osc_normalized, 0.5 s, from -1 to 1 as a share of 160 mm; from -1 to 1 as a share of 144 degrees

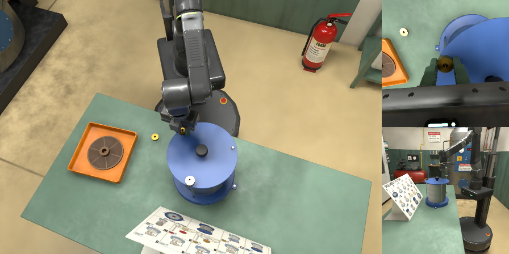R 449 -102 241, 0 0 -100, 55 83 0, 27. Base. Camera 917 -111 1170, -45 4 -89, 20 98 -6

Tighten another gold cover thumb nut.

[-0.001, 0.002, -0.001, 0.000, 0.000, -0.350, 0.71, 0.000, 0.000, 0.000]
